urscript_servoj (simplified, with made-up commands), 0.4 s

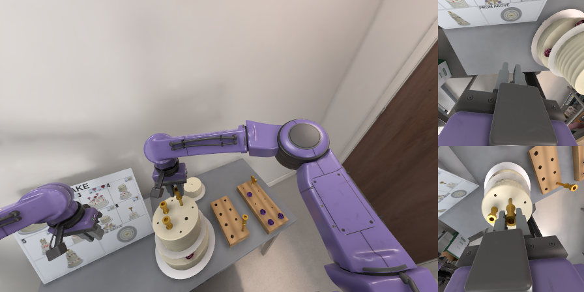R joints 114 4 73 84 -36 -96 108, 461 64 370, 1 -3 -100, -10 -100 2, 22. L joints 159 71 13 125 -55 -86 64, 402 339 298, 0 0 -100, 0 -100 0, 14. Torso joints 822. Base. Camera 133 -18 829, 76 -17 -63, -21 -98 0
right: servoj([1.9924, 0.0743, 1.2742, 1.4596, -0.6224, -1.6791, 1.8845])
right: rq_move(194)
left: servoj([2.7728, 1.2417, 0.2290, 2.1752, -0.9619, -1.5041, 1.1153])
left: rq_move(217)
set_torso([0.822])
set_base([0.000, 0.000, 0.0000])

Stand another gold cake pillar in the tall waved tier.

right: servoj([1.9071, 0.0671, 1.2335, 1.4798, -0.7390, -1.5904, 1.8753])
right: rq_move(255)
left: servoj([2.7701, 1.2384, 0.2324, 2.1721, -0.9577, -1.5041, 1.1133])
set_base([0.000, 0.000, -0.0001])
